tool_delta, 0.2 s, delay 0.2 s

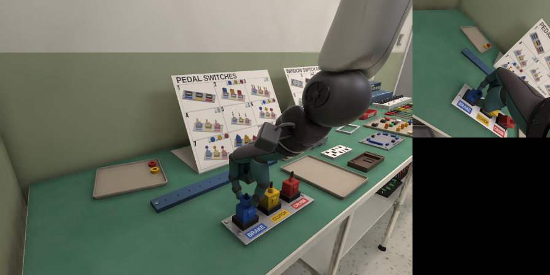R 77 260 355, -1 100 0, -66 0 75, 9, tips 14 29 125, 17 61 126, 6 45 70, -10 42 62, -21 41 55. Base. Camera 330, 0 36 93, 100 0 0

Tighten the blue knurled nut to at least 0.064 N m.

R500500500500500500507t503496500i498505500m500500499r500500500l500500500
